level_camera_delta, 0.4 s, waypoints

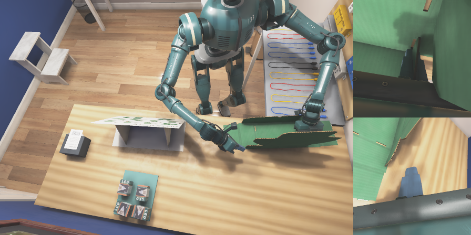R 211 906 227, 77 60 -21, 28 -62 -74, 0. L 551 1013 279, 0 81 -59, 100 0 0, 2. Base. Camera 1035, -10 91 40, 99 11 0

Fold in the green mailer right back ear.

R521555499451474517500 L500502499499499500498 B500500500
